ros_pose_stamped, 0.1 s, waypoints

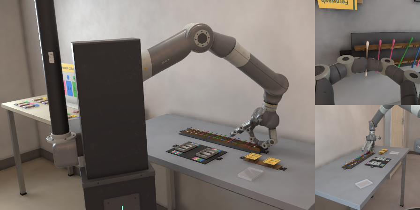R 112 -651 29, 23 13 -96, 85 46 26, 0, tips 0 -11 157, 30 114 166, 0 6 159, -30 112 167. Base. Camera -1118 135 580, 93 -26 -24, -28 -96 -5
pose: {position: {x: 0.1115, y: -0.6515, z: 0.0292}, orientation: {x: 0.508, y: 0.851, z: 0.114, w: 0.068}}
gripper: {position: 0.0000}
thumb: {thumb_x: 0.0000, thumb_y: -0.0108, thumb_z: 0.1571}
index: {index_x: 0.0303, index_y: 0.1141, index_z: 0.1658}
middle: {middle_x: 0.0000, middle_y: 0.0057, middle_z: 0.1591}
ring: {ring_x: -0.0303, ring_y: 0.1118, ring_z: 0.1671}
base: {forward: 0.0000, left: 0.0000, turn_left: 0.000}

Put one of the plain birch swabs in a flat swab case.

pose: {position: {x: 0.1188, y: -0.6106, z: 0.0483}, orientation: {x: 0.508, y: 0.851, z: 0.114, w: 0.068}}
thumb: {thumb_x: 0.0000, thumb_y: -0.0078, thumb_z: 0.1561}
index: {index_x: 0.0303, index_y: 0.1111, index_z: 0.1681}
middle: {middle_x: 0.0000, middle_y: 0.0030, middle_z: 0.1578}
ring: {ring_x: -0.0303, ring_y: 0.1046, ring_z: 0.1712}
base: {forward: 0.0006, left: 0.0000, turn_left: 0.000}
